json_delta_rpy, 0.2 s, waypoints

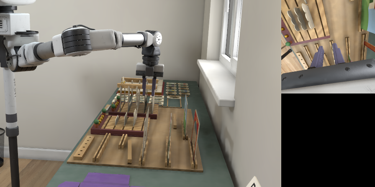R 749 60 197, -2 0 -100, 100 0 -2, 25. Base. Camera 816 -1447 526, -6 97 -22, 100 7 3

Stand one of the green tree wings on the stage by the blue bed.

{"arm": {"position": {"x": 19.0, "y": -56.4, "z": -1.0}, "rotation": {"roll": -0.6, "pitch": -0.5, "yaw": -0.1}}, "base": {"forward": -0.1, "left": -0.1, "turn_left": 0.0}}
